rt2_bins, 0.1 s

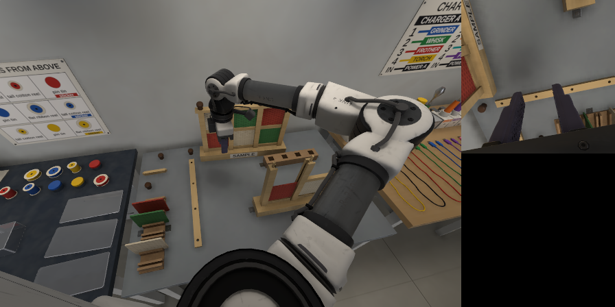R 686 154 989, 0 0 -100, -90 -43 0, 36. Base. Head 14 48. Camera 247 19 1454, 65 16 -74, 24 -97 0

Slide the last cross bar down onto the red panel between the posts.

0 127 146 121 128 128 128 172 128 128 128 128 128
